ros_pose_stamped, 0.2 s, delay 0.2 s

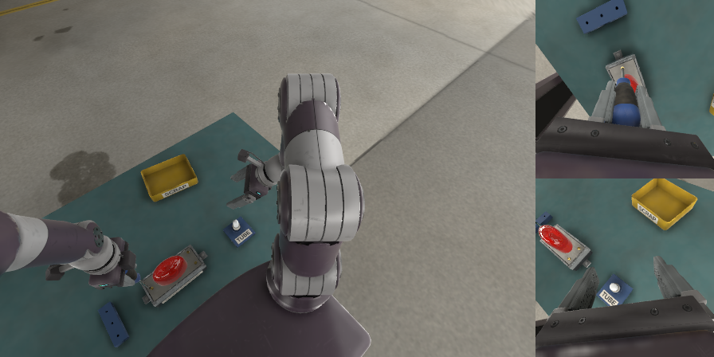R 385 -256 179, 51 52 -68, 72 -69 1, 85. L 356 89 194, 5 2 -100, 85 -53 3, 30. Base. Camera -4 -49 854, 43 -38 -82, -66 -75 0
right_pose: {position: {x: 0.3846, y: -0.2565, z: 0.1788}, orientation: {x: -0.843, y: -0.360, z: -0.368, w: 0.152}}
right_gripper: {position: 0.0852}
left_pose: {position: {x: 0.3558, y: 0.0892, z: 0.1941}, orientation: {x: 0.875, y: 0.483, z: 0.026, w: 0.004}}
left_gripper: {position: 0.0300}
base: {forward: 0.0000, left: 0.0000, turn_left: 0.000}

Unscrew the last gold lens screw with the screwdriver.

right_pose: {position: {x: 0.3848, y: -0.2566, z: 0.1787}, orientation: {x: -0.843, y: -0.360, z: -0.369, w: 0.152}}
left_pose: {position: {x: 0.3572, y: 0.0866, z: 0.1944}, orientation: {x: 0.999, y: 0.045, z: 0.020, w: 0.014}}
left_gripper: {position: 0.0209}
base: {forward: 0.0000, left: 0.0001, turn_left: 0.000}
